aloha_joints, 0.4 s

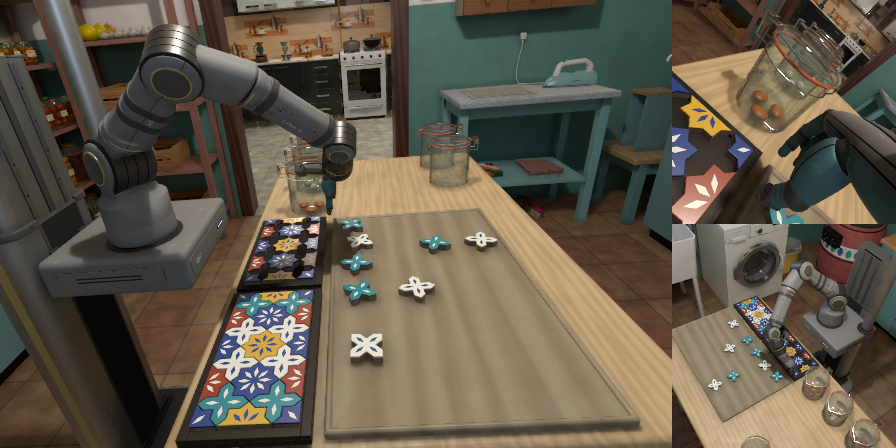R joints 34 46 48 101 10 49 -92, 437 142 844, -12 4 -99, -4 100 4, 22, tips 13 16 104, 13 64 105, 5 36 63. Torso joints 507. Base. Camera 491 -727 1223, -4 90 -44, 100 1 -8
[0.596, 0.808, 0.841, 1.764, 0.166, 0.858, -1.600, 0.27, 0.013, 0.016, 0.104, 0.013, 0.064, 0.105, 0.005, 0.036, 0.063, 0.507, 0.000, 0.000, 0.000]

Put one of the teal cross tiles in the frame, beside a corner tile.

[0.544, 0.902, 0.795, 1.577, 0.076, 0.901, -1.689, 0.28, 0.013, 0.015, 0.104, 0.013, 0.064, 0.105, 0.005, 0.036, 0.063, 0.507, 0.000, 0.000, 0.000]
